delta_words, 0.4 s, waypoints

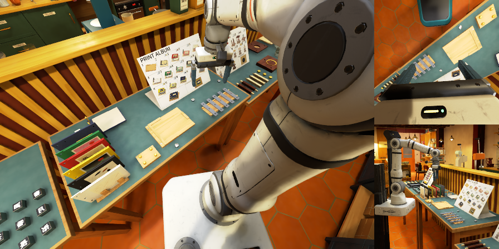R 86 356 451, 1 100 -1, -99 0 -16, 110. Base. Head -9 55. Camera 659, 0 82 57, 100 0 0

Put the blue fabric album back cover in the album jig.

R right 6 up 2 near 3 cw 1 B501499555
